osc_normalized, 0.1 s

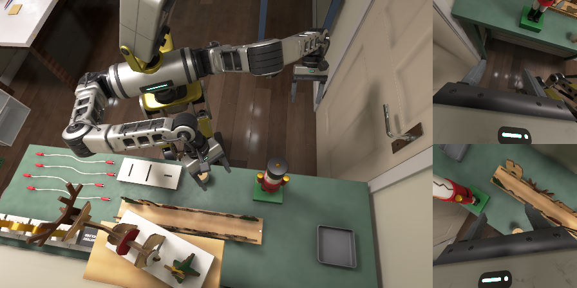R 472 132 232, 43 19 -88, 41 -91 0, 82. L 245 514 178, 60 -21 -77, -33 -94 0, 78. Base. Camera 692 160 941, -42 0 -91, 21 97 -10

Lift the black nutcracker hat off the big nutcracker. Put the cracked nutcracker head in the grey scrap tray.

[0.003, 0.059, 0.036, 0.055, -0.091, 0.090, -0.49, 0.148, -0.082, 0.000, -0.048, -0.106, -0.078, -0.42, 0.000, 0.000, 0.000]
